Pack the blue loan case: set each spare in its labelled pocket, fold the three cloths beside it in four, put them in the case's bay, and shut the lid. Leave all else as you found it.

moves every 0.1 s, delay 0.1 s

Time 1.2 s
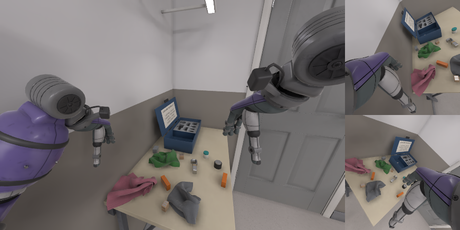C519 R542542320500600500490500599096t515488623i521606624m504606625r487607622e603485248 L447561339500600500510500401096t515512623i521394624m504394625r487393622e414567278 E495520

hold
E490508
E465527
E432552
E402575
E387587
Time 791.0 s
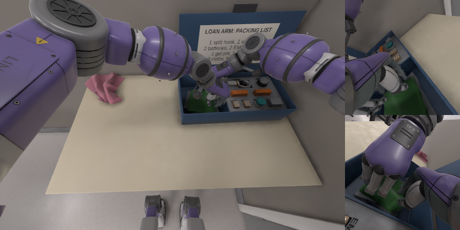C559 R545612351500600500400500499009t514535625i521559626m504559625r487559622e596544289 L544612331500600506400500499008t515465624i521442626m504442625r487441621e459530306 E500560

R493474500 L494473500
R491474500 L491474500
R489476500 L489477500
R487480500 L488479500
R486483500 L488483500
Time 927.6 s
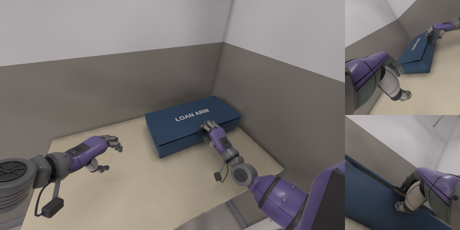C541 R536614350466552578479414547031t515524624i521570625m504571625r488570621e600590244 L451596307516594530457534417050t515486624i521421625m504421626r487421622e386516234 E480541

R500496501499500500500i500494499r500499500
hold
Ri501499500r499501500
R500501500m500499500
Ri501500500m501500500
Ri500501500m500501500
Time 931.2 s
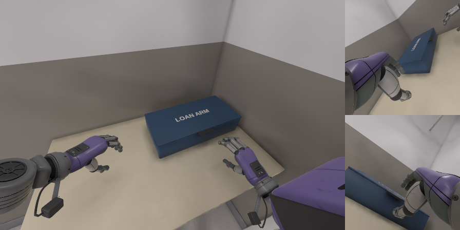C541 R549606320467558575477418553060t515509624i521585625m504584625r487585621e614567219 L451596307516594530457534416050t515486624i521421625m504421625r487421622e386515234 E480541

hold
hold
hold
hold
hold
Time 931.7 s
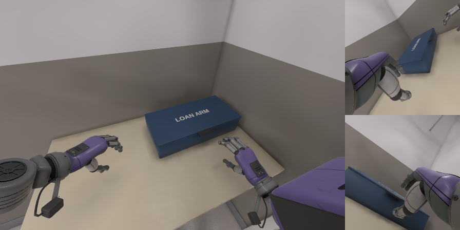C541 R549606320467558575477418553060t515509624i521585625m504584625r487585621e614567219 L451596307516594530457534416050t515486624i521421625m504421626r487421622e386515234 E480541

done
